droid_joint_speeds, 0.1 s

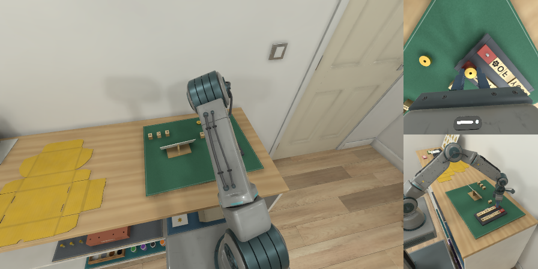R joints -10 52 -28 82 28 53 10, 657 -79 56, 0 0 -100, -59 -81 0, 27. Torso joints 506. Base. Camera 2 134 718, 67 -14 -72, -20 -98 0

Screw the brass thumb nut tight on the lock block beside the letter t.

[-0.29, 0.10, -0.44, 0.05, 0.39, 0.06, 1.84, 0.80, 0.000, -0.002, 0.000, 0.01]
